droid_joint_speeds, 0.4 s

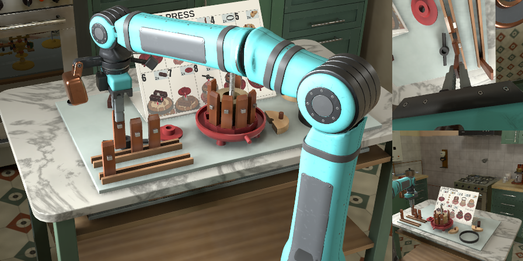R joints -17 -7 104 0 83 -58, 560 151 135, 1 0 -100, -97 26 -1, 10. Camera -651 797 914, 69 -50 -52, -58 -81 1

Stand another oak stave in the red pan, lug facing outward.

[0.17, 0.01, -0.11, 0.01, 0.09, 0.53, 1.00]
